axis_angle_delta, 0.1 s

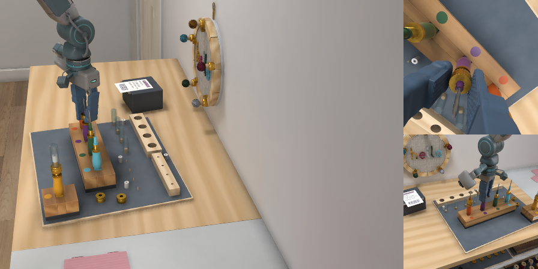R 449 287 132, 0 0 -100, -68 73 0, 23. Base. Camera 625 -1000 822, 11 86 -51, 99 -10 4

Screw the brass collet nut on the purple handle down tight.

position: 0.5 0.3 0.0; rotation: 0.00 -0.02 -1.00 28.5; gripper: 0.0
base: 0.0 0.0 0.0
